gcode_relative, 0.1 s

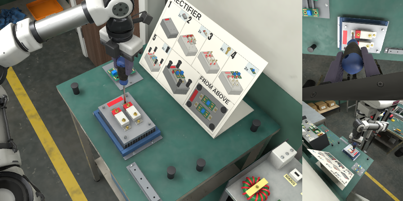R 588 315 238, -2 1 -100, 50 -87 -1, 33. Base. Camera 429 -288 906, 23 55 -80, 93 -38 0

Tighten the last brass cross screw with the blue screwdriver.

G91 G1 X0.0 Y-0.6 Z-0.1 A0.1 B0.1 C-12.6 S24.0
